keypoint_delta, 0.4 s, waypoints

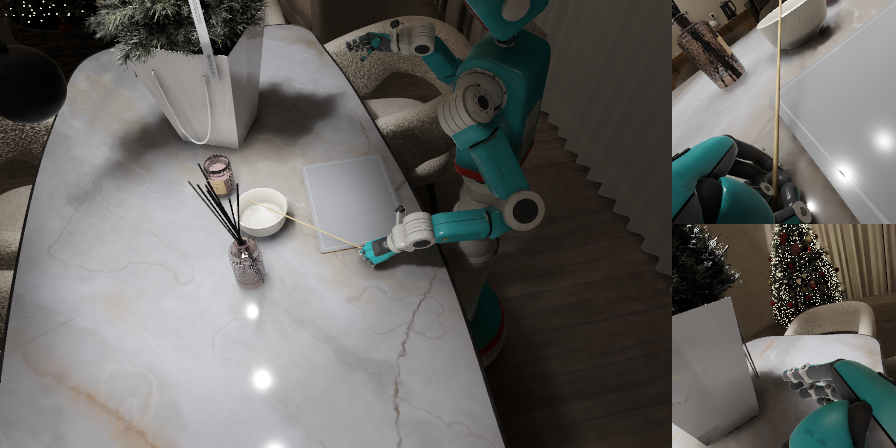R 32 694 1128, -86 32 -41, -42 1 91, 63, tips 10 -8 81, 14 69 82, 3 70 83, -8 70 80, -19 69 68. L 59 936 688, -8 94 33, 97 0 23, 0, tips 13 -27 69, 13 -35 70, 4 -29 46, -7 -26 40, -14 -26 36. Camera 933, -2 77 64, 100 2 0

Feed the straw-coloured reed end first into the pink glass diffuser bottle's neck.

R501500499499499501500499501 L506495495507500501491500496t498508503i498491504m500500503r500499503l500500502
